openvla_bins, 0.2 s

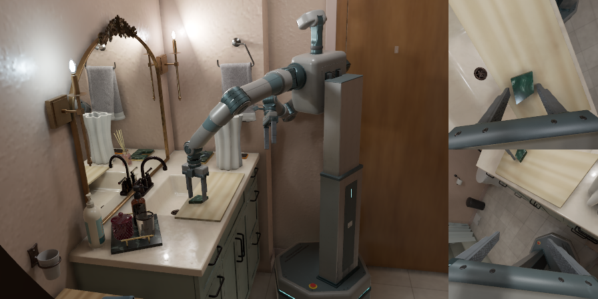R 249 -28 2285, -1 98 -21, -18 21 96, 128. L -130 231 2069, 6 94 34, 84 14 -53, 73. Base. Camera 958, -6 -94 -34

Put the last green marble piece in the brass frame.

128 128 128 128 128 128 255 128 128 128 128 128 128 146 128 128 128
